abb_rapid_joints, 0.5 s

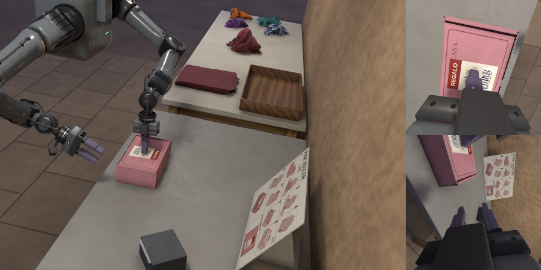R joints -43 72 -57 131 73 -5 -58, 227 -331 145, 91 4 -42, 42 2 91, 40. L joints 63 -6 -92 81 -72 -28 82, 349 -165 97, 4 -21 -98, -100 -4 -4, 0. Torso joints 489. Base. Camera 762 -1479 1013, -12 85 -51, 97 21 12
T_ROB_R: MoveAbsJ [-42.9,72.4,-56.9,131.4,72.5,-4.9,-57.6], vmax, fine, tool0;
T_ROB_R: g_MoveTo 40.4;
T_ROB_L: MoveAbsJ [63.0,-5.6,-92.3,81.4,-72.1,-27.7,82.4], vmax, fine, tool0;
T_ROB_L: g_MoveTo 0.0;
Set_torso [489.3];
Set_base [0.0,0.0,0.0];

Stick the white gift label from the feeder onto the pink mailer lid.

T_ROB_R: MoveAbsJ [-42.9,72.3,-56.9,131.4,72.6,-5.0,-57.6], vmax, fine, tool0;
T_ROB_L: MoveAbsJ [63.0,-5.7,-92.1,82.2,-72.8,-28.0,83.4], vmax, fine, tool0;
T_ROB_L: g_MoveTo 0.1;
